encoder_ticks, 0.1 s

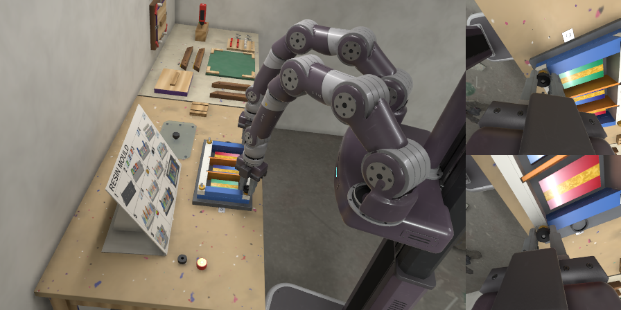R joints 15 56 29 75 0 20 -105, 467 -296 83, 0 0 -100, 100 1 0, 25. L joints -35 54 30 79 -2 17 107, 396 -40 84, 1 1 -100, 95 -33 0, 25. Torso joints 878. Base. Camera 253 839 922, 18 -76 -62, -94 -31 11
2214,2681,2378,2903,2044,2276,855,25,1655,2663,2387,2947,2027,2241,3268,25,878,0,0,2048

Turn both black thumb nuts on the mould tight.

2213,2682,2379,2901,2046,2278,1187,22,1655,2669,2383,2944,2039,2247,2926,22,878,0,0,2048
